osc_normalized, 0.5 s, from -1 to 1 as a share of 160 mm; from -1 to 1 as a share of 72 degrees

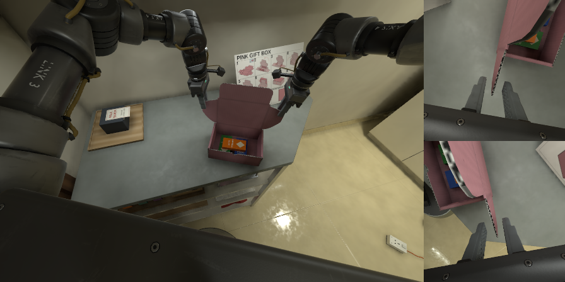R 639 -166 207, 0 14 -99, 100 0 0, 28. L 637 151 193, 0 -14 -99, -100 0 0, 28. Base. Head 11 54. Camera 123 14 653, 57 12 -81, 20 -98 0

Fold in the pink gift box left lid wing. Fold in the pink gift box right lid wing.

[-0.002, 0.011, -0.053, 0.000, 0.003, 0.000, 1.00, -0.001, -0.036, -0.001, 0.001, 0.002, 0.000, 0.99, 0.000, 0.000, 0.000, 0.000, 0.000]
